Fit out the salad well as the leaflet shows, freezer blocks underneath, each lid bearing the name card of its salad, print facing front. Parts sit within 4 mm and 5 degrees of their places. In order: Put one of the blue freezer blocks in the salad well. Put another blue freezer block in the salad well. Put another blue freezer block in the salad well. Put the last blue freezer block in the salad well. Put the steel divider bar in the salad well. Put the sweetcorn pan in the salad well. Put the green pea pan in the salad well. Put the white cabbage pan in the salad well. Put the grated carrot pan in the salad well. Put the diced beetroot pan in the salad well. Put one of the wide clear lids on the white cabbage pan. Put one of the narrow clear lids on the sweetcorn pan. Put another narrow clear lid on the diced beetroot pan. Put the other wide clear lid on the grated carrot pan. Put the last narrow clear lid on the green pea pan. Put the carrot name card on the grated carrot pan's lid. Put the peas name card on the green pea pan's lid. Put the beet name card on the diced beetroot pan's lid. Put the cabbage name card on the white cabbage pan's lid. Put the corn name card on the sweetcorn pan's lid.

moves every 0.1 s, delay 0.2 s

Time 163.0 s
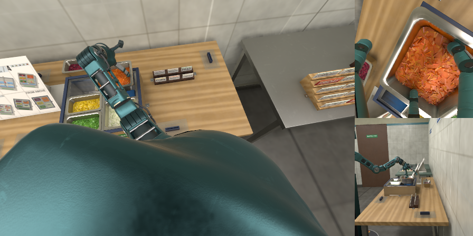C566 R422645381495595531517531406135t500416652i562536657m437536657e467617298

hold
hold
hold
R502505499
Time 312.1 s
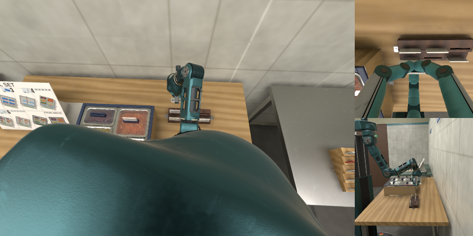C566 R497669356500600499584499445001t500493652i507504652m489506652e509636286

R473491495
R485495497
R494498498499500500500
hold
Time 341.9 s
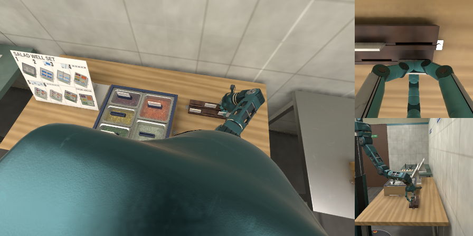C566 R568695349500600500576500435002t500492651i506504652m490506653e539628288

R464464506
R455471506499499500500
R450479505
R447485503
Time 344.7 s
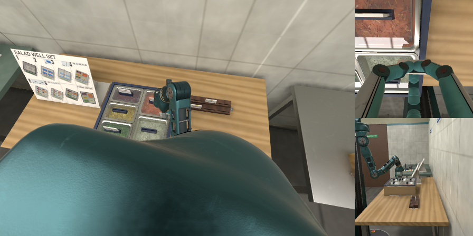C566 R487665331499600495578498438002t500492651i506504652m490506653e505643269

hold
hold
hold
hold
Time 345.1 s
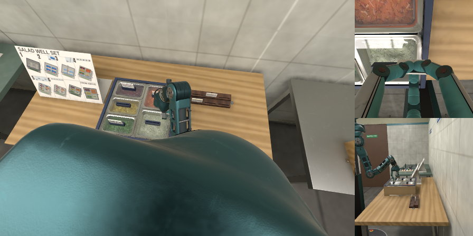C566 R487664332500600496578498438002t500492651i506504652m490506653e505643269

hold
hold
hold
hold
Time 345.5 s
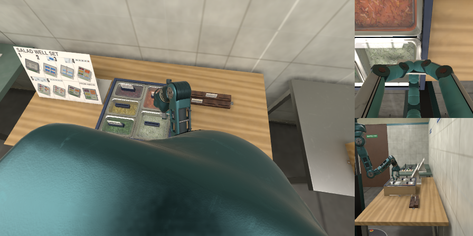C566 R487664332500600496578498438002t500492651i506504652m490506653e505643269

hold
hold
R497491498
R493484497
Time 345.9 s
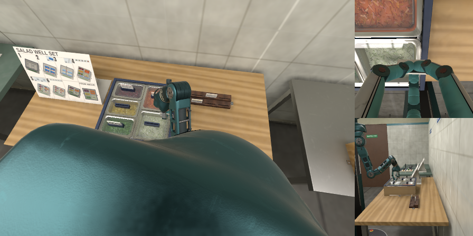C566 R487665331499600496578498438002t500492651i506504652m490506653e504643267

R481487494
R469497490499500500500
R463507487
R465513486499499501500
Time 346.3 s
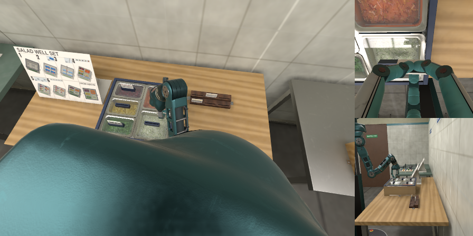C566 R482660330500600496578498438002t500492651i506504652m490506653e503642270

R474513487499499501500
R484509491
R493504496
R498502499
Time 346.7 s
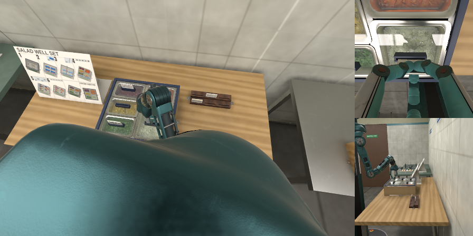C566 R470665325499600494579497438002t500492651i506504652m490506653e501643266

hold
hold
hold
hold
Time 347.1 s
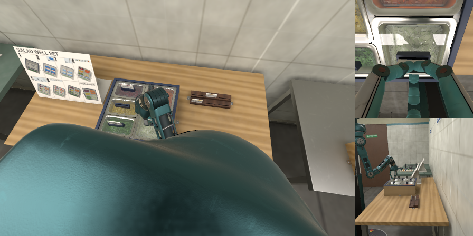C566 R468665324499600494579497438002t500492651i506504652m490506653e500644264

R501500501499500502500
R501501501498500503500
R501502502498501504500
R501502502498501505500
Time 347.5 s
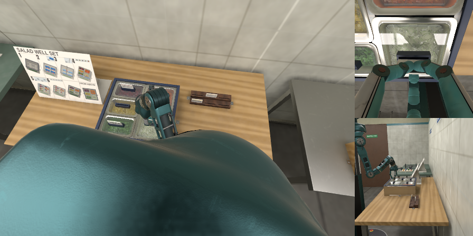C566 R468665324497600493579498438002t500492651i506504652m490506653e500644264

R501501501498500505500
R501501501498500504500
R501502500
R501503500499500501500
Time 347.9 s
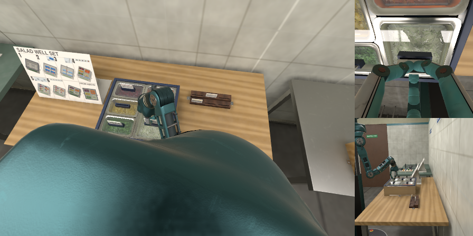C566 R468666325491599491578501438002t500492651i506504652m490506653e501644265

R500503498
R500502498
R501502498
R501503500500500498500
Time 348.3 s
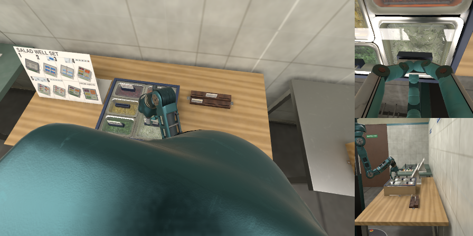C566 R469667324490599489578501438002t500492651i506504652m490506653e502644264

R499504501499500495500
R497504501499500493500
R497505501
R499505500500500498500
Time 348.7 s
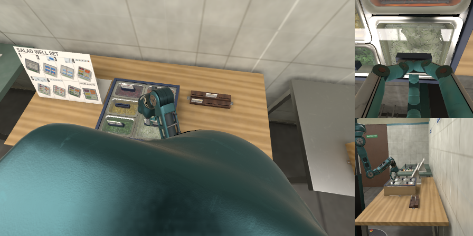C566 R468668325494599489578498438002t500492651i506504652m490506653e501644265

R500503500
hold
hold
hold
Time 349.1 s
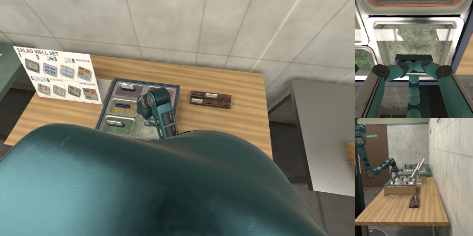C566 R468670324497599488578495438002t500492651i506504652m490506653e501643265

Rt500501498i495497496m509495494
Rt500494500i504502499m500500497
Rt500490501i510506500m494503499
Rt500489502i511506501m494504500
Ri510506502m494504501
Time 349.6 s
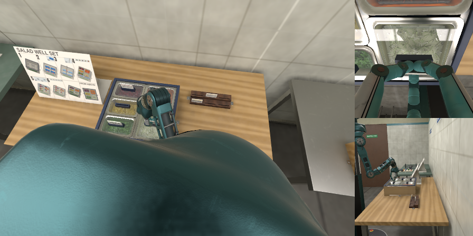C566 R468670324497599488578495438003t500491650i507504651m489506653e501643265

Rt500497501i504502502m497502501
Ri501500501
R500499500t500501500
R500490500m501500500
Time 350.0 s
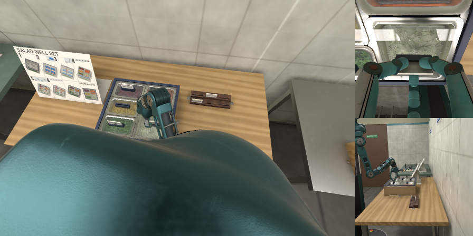C566 R468670324497599488578495438024t500480652i518510652m483510653e501643265

R501482502
R508481514501500499500
R517486528501500499500
R526495539502500499500
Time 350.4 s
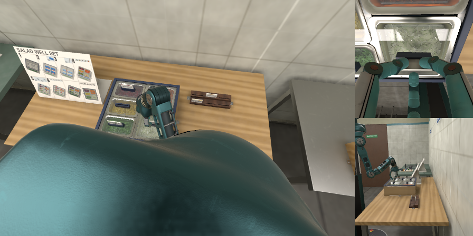C566 R468666325497599489578495438023t500481653i517510653m483510653e500643267

R531503543502500500500
R535508542502500500500
R538507540503500499500
R540507537503500499500
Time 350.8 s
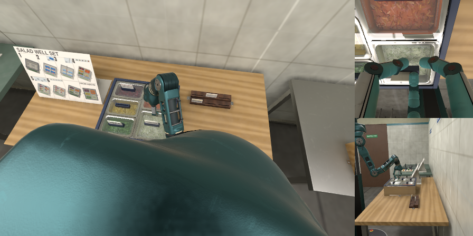C566 R478664338498600491578496438022t500481653i517510653m483510653e501640277

R542507536503500499500
R544507533503500499500
R546507531503500499500
R547508528503500499500
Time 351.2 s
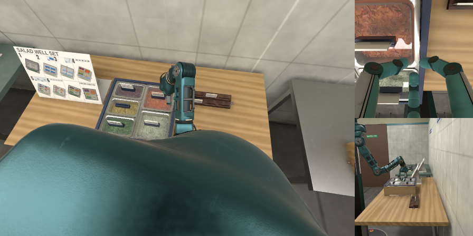C566 R494667354499600493578497438022t500481653i517510653m483510653e507636287

R548511526503500499500
R548516522503500500500
R546521519503500500500
R538528514
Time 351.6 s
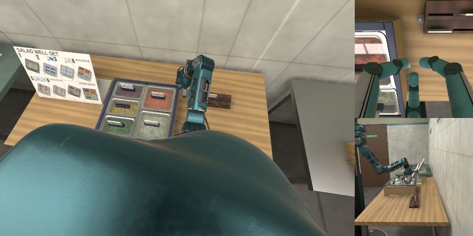C566 R513671366499600497578498438022t500481653i517510653m483510653e515631295

R527532509502500499500
R515529505
R506521502
R501510501
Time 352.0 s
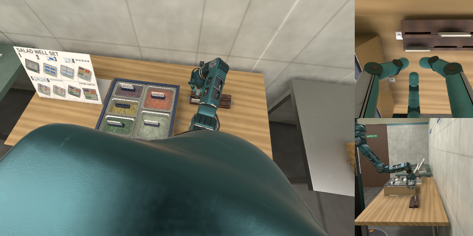C566 R528681373499600499578500438022t500481652i517510653m483510653e522626299

R499504499
hold
hold
hold
